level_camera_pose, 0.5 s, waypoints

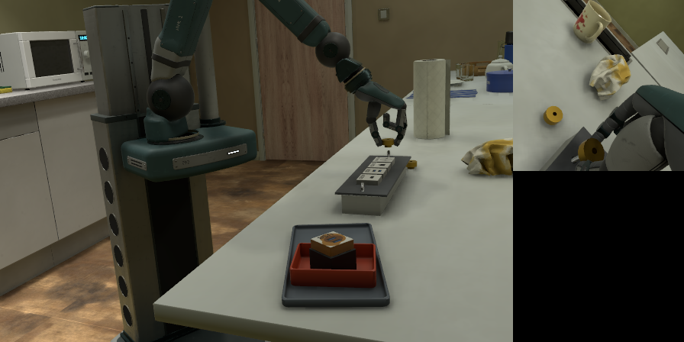R 278 238 1145, 0 100 0, 96 0 -27, 12, tips 15 28 124, 16 66 125, 6 45 63. Base. Camera 318, -2 24 97, 100 8 0
R570560536500600500596500473012t500500500i500500500m500500500 B500500500

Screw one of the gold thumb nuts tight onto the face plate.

R570562536500600501596501473000t501511497i500490497m500499501
